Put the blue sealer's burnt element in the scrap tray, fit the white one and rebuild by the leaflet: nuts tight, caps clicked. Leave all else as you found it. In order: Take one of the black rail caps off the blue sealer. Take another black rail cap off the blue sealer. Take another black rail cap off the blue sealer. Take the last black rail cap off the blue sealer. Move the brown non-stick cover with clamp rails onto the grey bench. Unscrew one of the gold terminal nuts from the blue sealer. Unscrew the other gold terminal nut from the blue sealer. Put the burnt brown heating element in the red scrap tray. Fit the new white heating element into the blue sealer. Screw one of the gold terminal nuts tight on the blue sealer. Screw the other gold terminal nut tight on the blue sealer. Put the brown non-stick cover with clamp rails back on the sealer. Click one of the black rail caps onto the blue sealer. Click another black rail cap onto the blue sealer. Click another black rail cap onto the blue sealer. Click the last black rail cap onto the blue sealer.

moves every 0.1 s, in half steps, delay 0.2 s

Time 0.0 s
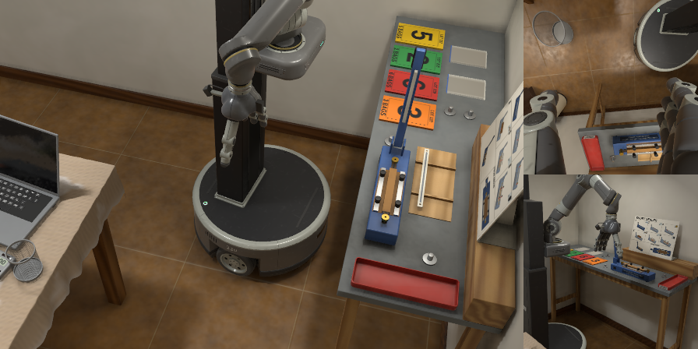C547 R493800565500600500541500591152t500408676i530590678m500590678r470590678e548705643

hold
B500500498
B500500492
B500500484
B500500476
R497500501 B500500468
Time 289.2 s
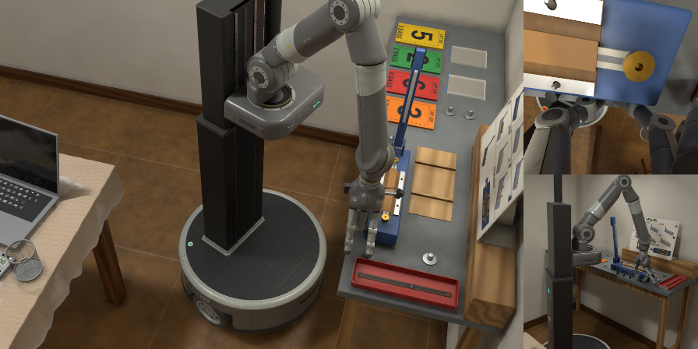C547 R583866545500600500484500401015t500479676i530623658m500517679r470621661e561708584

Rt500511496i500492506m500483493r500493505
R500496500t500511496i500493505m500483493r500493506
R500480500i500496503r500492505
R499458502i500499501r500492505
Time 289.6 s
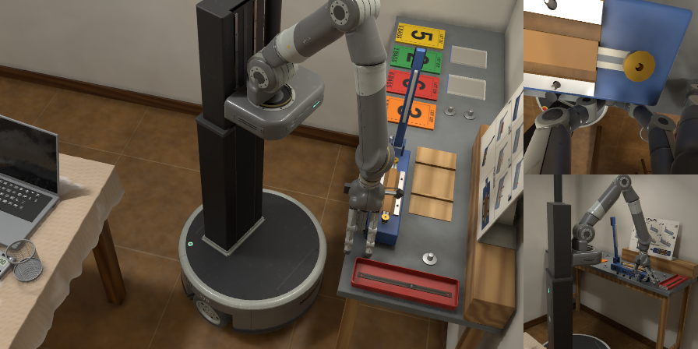C547 R583866545500600500484500401012t500480675i530614666m500516678r470616664e561708584

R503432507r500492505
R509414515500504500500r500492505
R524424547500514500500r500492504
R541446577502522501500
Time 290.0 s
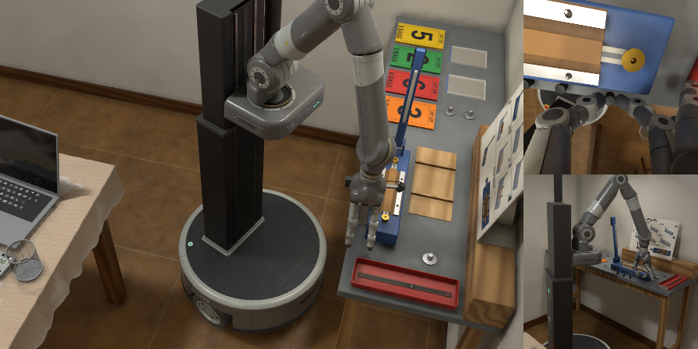C547 R583857546500600500484500401012t500480675i530609670m500516678r470606671e556703590

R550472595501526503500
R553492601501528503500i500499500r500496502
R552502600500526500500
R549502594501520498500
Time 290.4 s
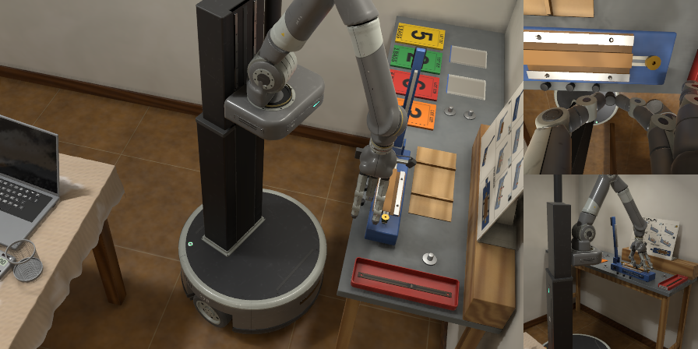C547 R591844560500600499470499405012t500480675i530609670m500516678r470599675e551696605

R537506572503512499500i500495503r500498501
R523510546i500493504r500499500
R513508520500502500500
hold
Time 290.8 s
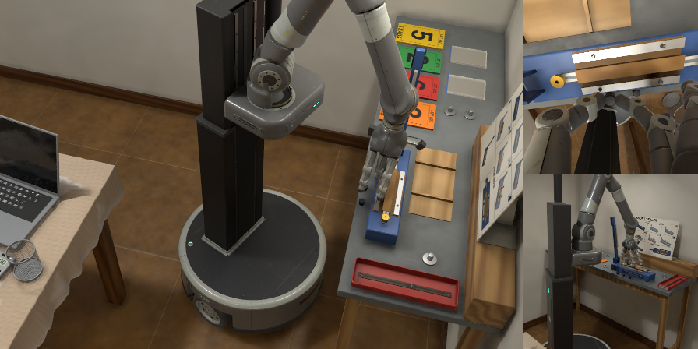C547 R601845580499600499456499410012t500480675i530607671m500516678r470595676e554696614

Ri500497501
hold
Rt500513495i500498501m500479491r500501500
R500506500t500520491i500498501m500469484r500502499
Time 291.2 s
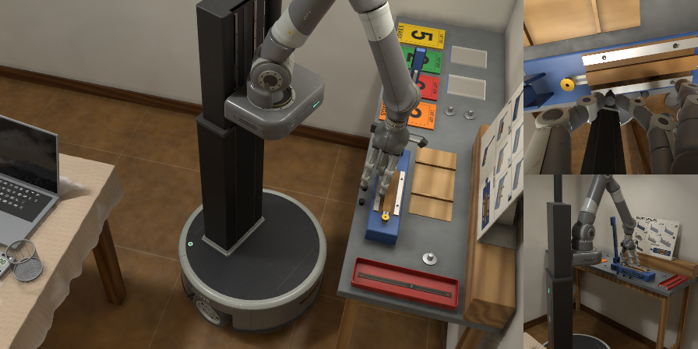C547 R602846583499600499455499411012t500480675i530600674m500516678r470594676e555696615

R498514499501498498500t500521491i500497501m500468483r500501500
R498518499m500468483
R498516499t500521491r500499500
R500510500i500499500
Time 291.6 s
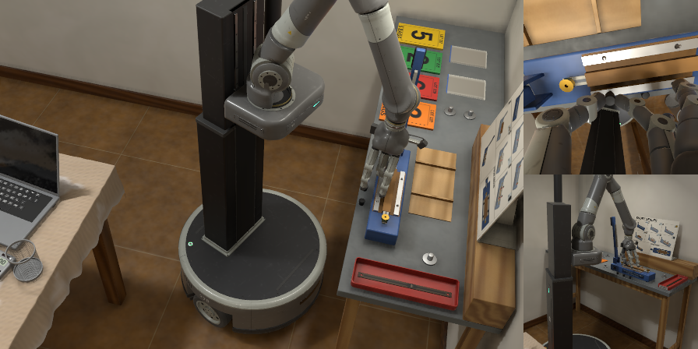C547 R602848583500600500455500411011t500481675i530597676m500515677r470596676e556697614

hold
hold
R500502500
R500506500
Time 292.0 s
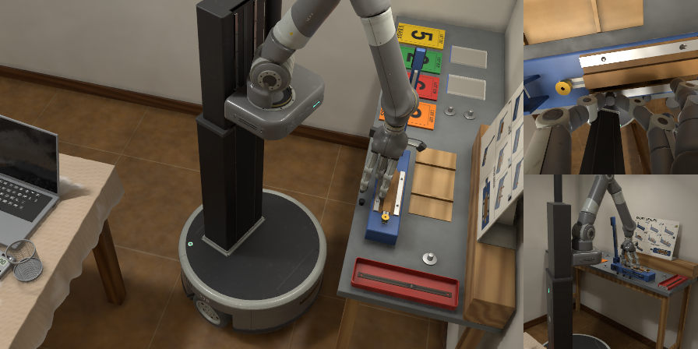C547 R602850583500600500456500410011t500481675i530594676m500515677r470595676e558698614

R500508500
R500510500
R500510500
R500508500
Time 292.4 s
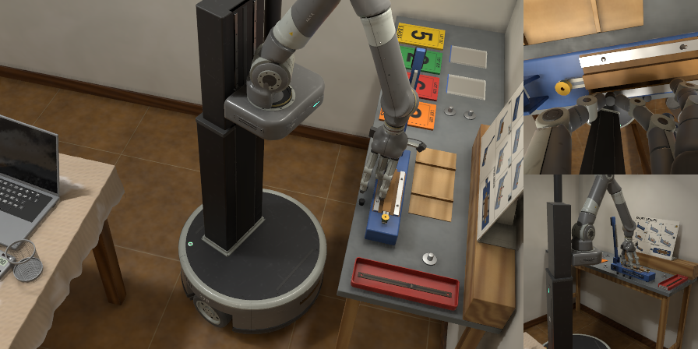C547 R602850583500600500455500410011t500481675i530594676m500516677r470595676e558698614

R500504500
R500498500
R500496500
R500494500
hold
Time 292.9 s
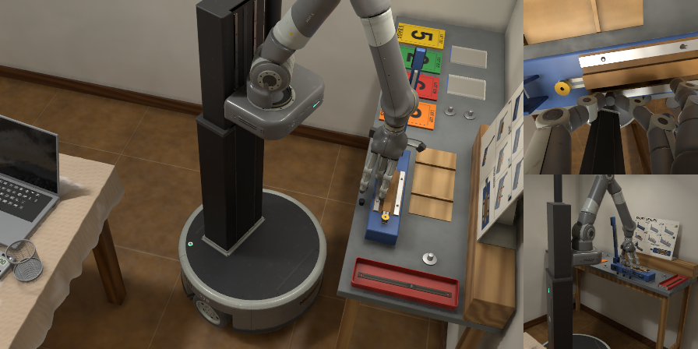C547 R602850583500600500456500410011t500481675i530594676m500515677r470595676e558698614

hold
Rt500516493m500475488
Rt500506498m500491497
Rt500499500m500501500
Rt500498500m500502500
Rt500497499m500502499
Rt500496500m500503500
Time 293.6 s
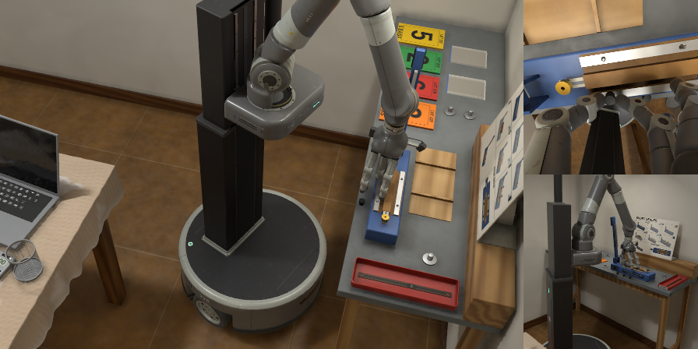C547 R602850583500600500456500410015t500479676i530594676m500517678r470595676e558698614

Rt500495500i500514493m500505500r500514493
Rt500497500i500520489r500517491
R500498500t500497500m500505500r500520488
R500484500i500515490r500515489
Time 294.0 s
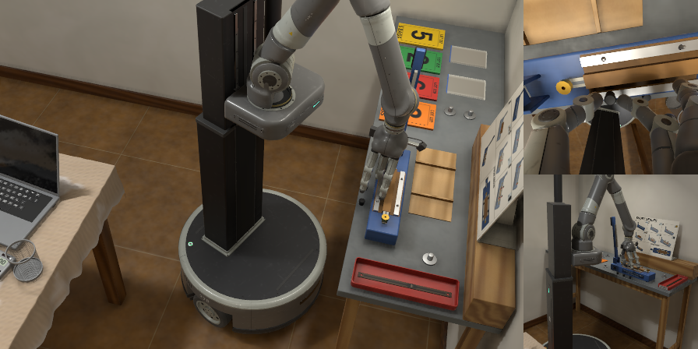C547 R602849583500600500456500410023t500475675i530602673m500521678r470602672e557698614

R495472497i500512491r500512491
R479470481r500508494
R460476462i500504497
R443492441i500504497r500501499
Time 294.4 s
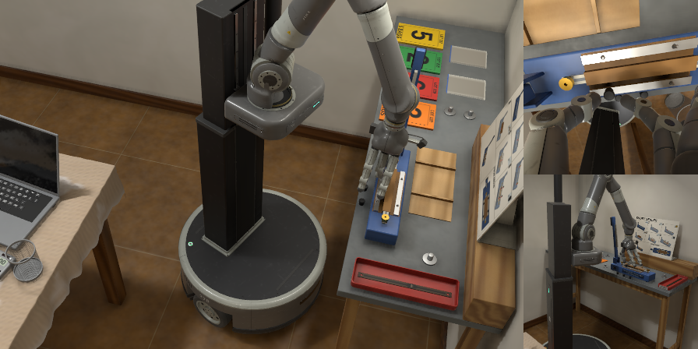C547 R601845582500600500456500410028t500473675i530622660m500525678r470622659e554696615

R434512433i500503498
R450548448r500502498
R474576474
R492572490
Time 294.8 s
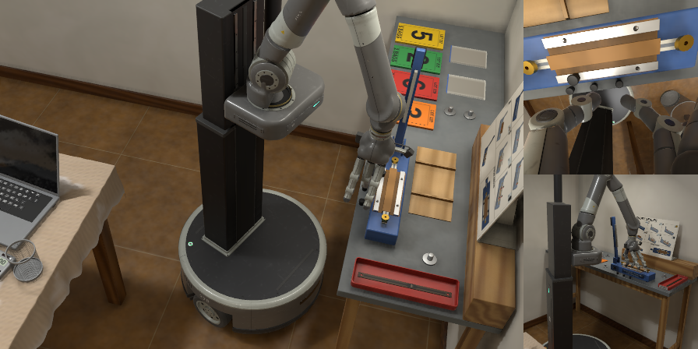C547 R589846570501600500455500410029t500473675i530624657m500525678r470622659e549694610

R497552498
R497526501
R499508502500502500500
hold
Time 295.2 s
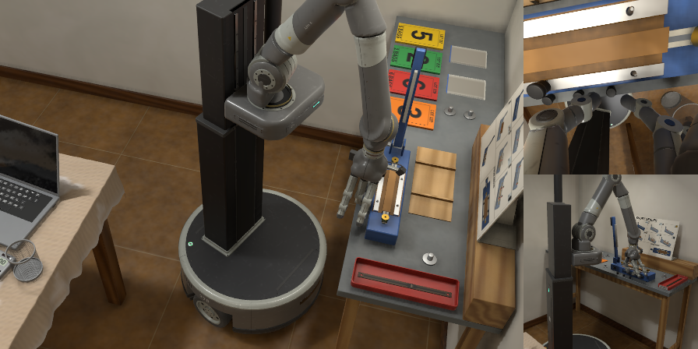C547 R587860568500600500455500410029t500473675i530624657m500525678r470623659e559701601

hold
R501512498
R501524498
R500528500
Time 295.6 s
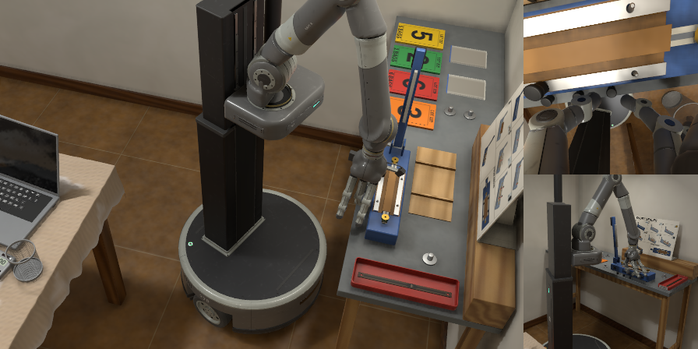C547 R587860568500600500455500411029t500473675i530624657m500525678r470623659e560701601

R498524499t500503500m500497500r500502498
R498514499498498499500t500504500m500496500
hold
R500500500500500500500t500504500m500496500
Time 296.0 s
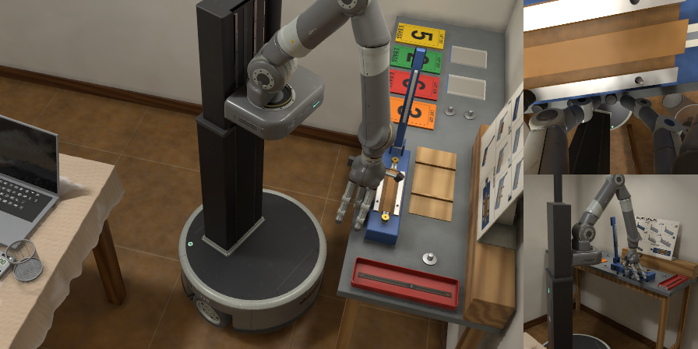C547 R587866567500600500455500411026t500474675i530624657m500524678r470622659e564705597

R500500500500504500500t500504500m500496500
R500500500500502500500t500504500m500496500
Rt500504500m500496500
Rt500499500m500501500
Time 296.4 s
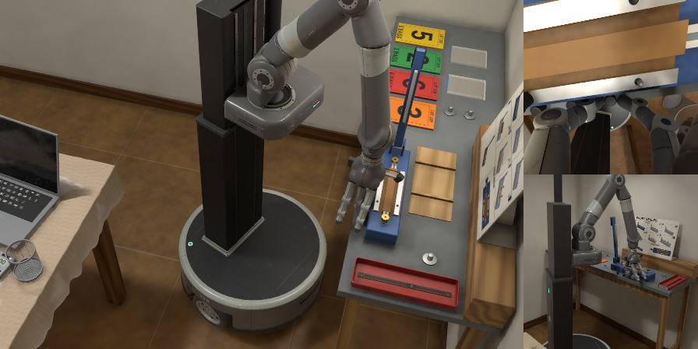C547 R587866567500600500454500411017t500479675i530624657m500519678r470622660e564705597

Rt500503499i500498502m500494498r500502498
Rt500507497i500494505m500487495r500498502
Rt500511496i500493506m500483493r500494505
R500496500i500492506m500485494r500492506
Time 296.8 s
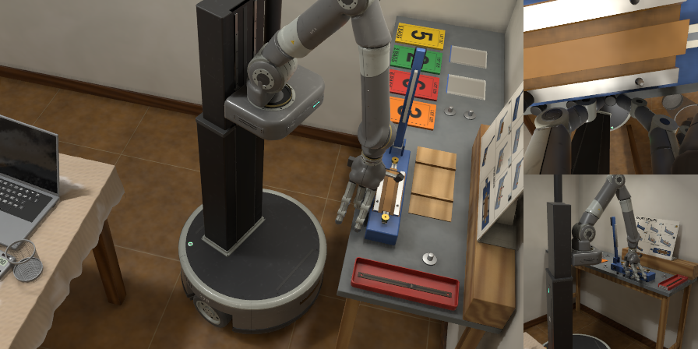C547 R587866567500600500455500411015t500480675i530623658m500518678r470621660e564705597

R500482500t500511496i500492506m500485494r500491506
R500462500i500492506r500493505
R502434501500498500500i500492505r500492505
R505416503500494500500i500492505r500492505
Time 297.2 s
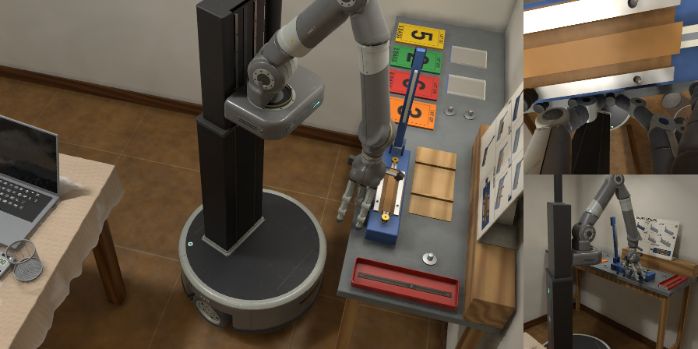C547 R587863567500600500455500411012t500481675i530614665m500516677r470611668e563704598

R526414512500482500500i500492505
R552424519501472503500i500492505r500495503
R577454529501464503500i500492504r500496502
R593484537501460503500
